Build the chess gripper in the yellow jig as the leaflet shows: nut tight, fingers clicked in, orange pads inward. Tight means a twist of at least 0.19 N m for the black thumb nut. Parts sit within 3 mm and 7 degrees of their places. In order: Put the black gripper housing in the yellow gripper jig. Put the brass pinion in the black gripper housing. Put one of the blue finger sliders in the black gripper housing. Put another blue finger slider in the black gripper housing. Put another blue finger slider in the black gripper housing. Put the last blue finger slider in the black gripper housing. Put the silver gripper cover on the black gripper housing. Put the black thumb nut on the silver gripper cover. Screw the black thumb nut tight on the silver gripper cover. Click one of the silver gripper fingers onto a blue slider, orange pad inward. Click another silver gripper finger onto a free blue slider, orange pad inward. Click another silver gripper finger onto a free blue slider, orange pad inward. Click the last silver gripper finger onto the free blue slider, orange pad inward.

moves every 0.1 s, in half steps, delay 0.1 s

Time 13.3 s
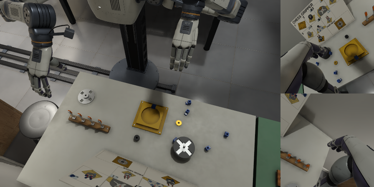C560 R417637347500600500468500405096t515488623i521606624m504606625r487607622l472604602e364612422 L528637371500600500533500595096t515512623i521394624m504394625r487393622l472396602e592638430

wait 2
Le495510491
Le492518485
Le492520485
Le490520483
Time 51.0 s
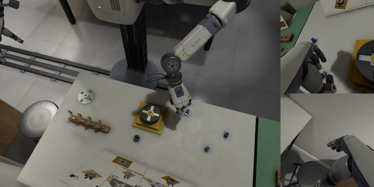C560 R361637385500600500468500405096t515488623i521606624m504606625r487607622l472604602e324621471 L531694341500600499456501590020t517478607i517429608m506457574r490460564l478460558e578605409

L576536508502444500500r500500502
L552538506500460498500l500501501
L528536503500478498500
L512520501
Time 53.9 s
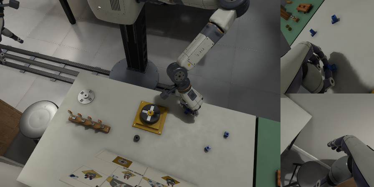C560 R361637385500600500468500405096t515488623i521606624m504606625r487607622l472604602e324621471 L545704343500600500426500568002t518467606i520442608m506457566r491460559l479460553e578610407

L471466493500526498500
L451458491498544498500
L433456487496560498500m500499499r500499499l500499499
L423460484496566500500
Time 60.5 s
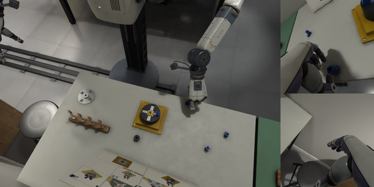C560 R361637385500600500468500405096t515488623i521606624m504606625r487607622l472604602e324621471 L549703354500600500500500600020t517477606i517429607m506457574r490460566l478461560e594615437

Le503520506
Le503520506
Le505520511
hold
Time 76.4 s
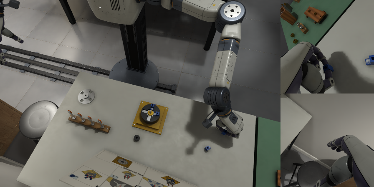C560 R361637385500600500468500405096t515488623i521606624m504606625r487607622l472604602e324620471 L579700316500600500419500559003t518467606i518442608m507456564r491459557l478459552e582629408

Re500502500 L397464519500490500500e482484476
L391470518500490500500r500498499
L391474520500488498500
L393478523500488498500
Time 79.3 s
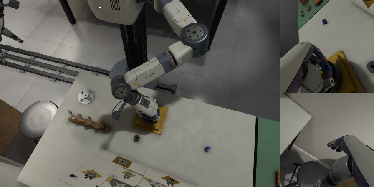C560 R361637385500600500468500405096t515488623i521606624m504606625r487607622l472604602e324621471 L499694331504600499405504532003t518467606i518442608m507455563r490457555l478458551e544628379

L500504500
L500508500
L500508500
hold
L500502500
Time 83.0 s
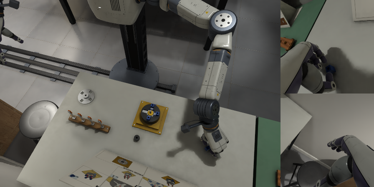C560 R361637385500600500468500405096t515488623i521606624m504606625r487607622l472604602e325621471 L561705300500600500451500587013t518473606i517433607m506457574r490460566l479461559e572630397

L502510500t500498500i501505500
Lt500497500i501505500
L500502500t500497500i501505500
Lt500497500i500505500
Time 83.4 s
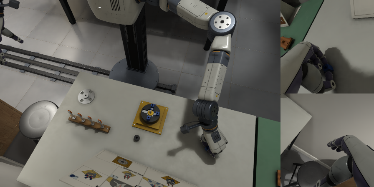C560 R361637385500600500468500405096t515488623i521606624m504606625r487607622l472604602e325621471 L561708300500600500451500587008t518471607i518439608m506457574r490460566l479461559e572631397

Lt500497500i500505500
Lt500500499i500501500
L500498500t500499498i500502498r500500499
L500494500t501496498i501504497m500500497r500500497l500500498
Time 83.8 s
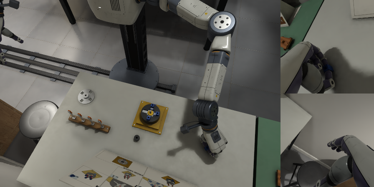C560 R361637385500600500468500405096t515488623i521606624m504606625r487607622l472604602e325621471 L561708300500600500451500587004t517469607i518442609m506457574r490460566l479461559e572631397

L500488500t501494498i501505497l501500497
L500484500m500500497r500500497
L500484500t500494498i501507497m500500497r500500497l501499497
L500490500m500500497
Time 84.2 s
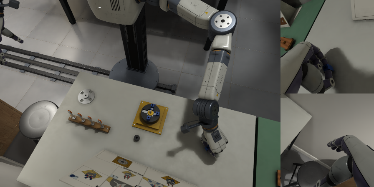C560 R361637385500600500468500405096t515488623i521606624m504606625r487607622l472604602e325621471 L561705300501600500451500587003t518467606i518442608m506457571r490460563l479461557e572631397

Lm500500497r500500497l500500498
Lt500495497m500500497r500500497l500500498
hold
L498496502m500500497r500499497l500499498
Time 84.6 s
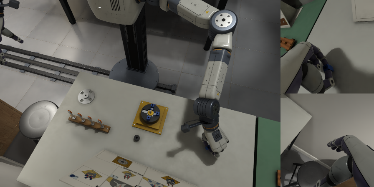C560 R361637385500600500468500405096t515488623i521606624m504606625r487607622l472604602e325621471 L561704300500600500451500587003t518467607i518442608m506456567r490460559l479461554e573630398

L487482507500504500500
L474464515500510500500
L450454531500518500500m500499498r499499499l500499499
L431454545500526500500
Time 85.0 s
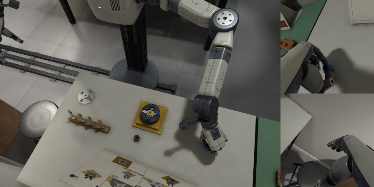C560 R361637385500600500468500405096t515488623i521606624m504606625r487607622l472604602e325621471 L558700301500600500454500589003t518467607i518442608m506456564r490459557l479460552e574629399

L418458549498530500500e523486529
L412464553500532500500e518486522
L407470556500532500500r500499499l500499500e512490515
L409474557500532500500e507492511
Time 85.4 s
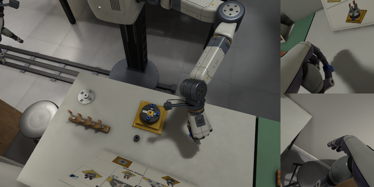C560 R361636385500600500468500405096t515488623i521606624m504606625r487607622l472604602e324620471 L541691312501600499474501596003t518467607i518442608m506455563r490458556l478459551e579626405

L405478556500534500500
L407482556500536500500
L407488558500536500500
L407492556500534500500
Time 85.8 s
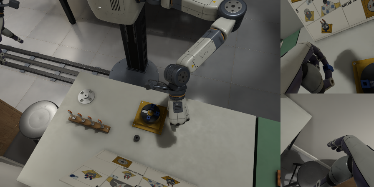C560 R361637385500600500468500405096t515488623i521606624m504606625r487607622l472604602e324621471 L521686324501600498499502600003t518467607i518442608m506455563r490457556l478458551e580625406

L407498556498532500500
L410506555498532500500
L427516544500526502500e482500480
L448526531500520502500e482496482
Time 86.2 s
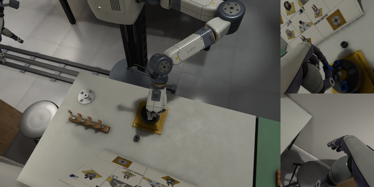C560 R361637385500600500468500405096t515488623i521606624m504606625r487607622l472604602e325621471 L501686336501600496523504597003t518467607i518442608m506455563r490457556l478458551e578625403

L472534517e489506487
L491532507500504500500e493510493
L500522502
hold
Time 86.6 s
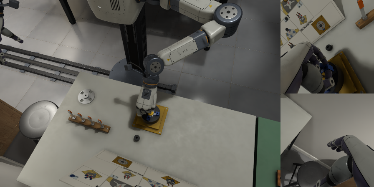C560 R361636385500600500468500405096t515488623i521606624m504606625r487607622l472604602e324620471 L494692340501600496532504595003t518467607i518442608m506455563r490457556l478458551e576626401

hold
hold
L500502498t499495497i501508495
L502504498498500500500
L502506500
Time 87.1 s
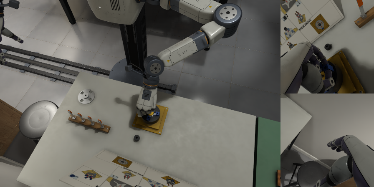C560 R361637385500600500468500405096t515488623i521606624m504606625r487607622l472604602e324620471 L494693340500600496532504595003t518467607i518442608m506455563r490457556l478458551e575626400

hold
L500504500
hold
L500504500
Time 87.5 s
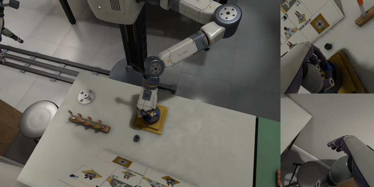C560 R361637385500600500468500405096t515488623i521606624m504606625r487607622l472604602e324620471 L494694340501600495532505595003t517467606i518442608m506455563r490457556l478458551e576627401

hold
L500502500
hold
hold
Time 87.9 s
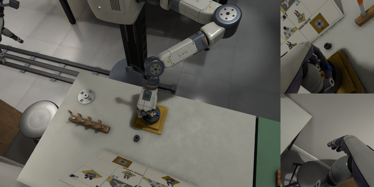C560 R361637385500600500468500405096t515488623i521606624m504606625r487607622l472604602e324620471 L494695340501600495532505595003t517467606i518442608m506455563r490457556l478458551e575627401

hold
L500504500
L500508500
L500508500
L500504500
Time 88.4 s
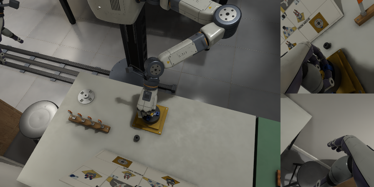C560 R361637385500600500468500405096t515488623i521606624m504606625r487607622l472604602e324620471 L494696340501600495532505595003t517467606i518442608m506455563r490457556l478458551e575627400

L500502500
hold
hold
L500502500t500497498i502506496
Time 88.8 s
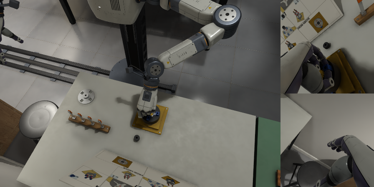C560 R361637385500600500468500405096t515488623i521606624m504606625r487607622l472604602e324620471 L494696340501600495532505595003t517467606i518442608m506455563r490457556l478458551e575627400

Lt500499500i501502499
Lt500501500i500499500
L498498500t500504500i499497500
L498486500t500506500i499495500
L500470500t500508500i499491499m500501505r500500503l501502503
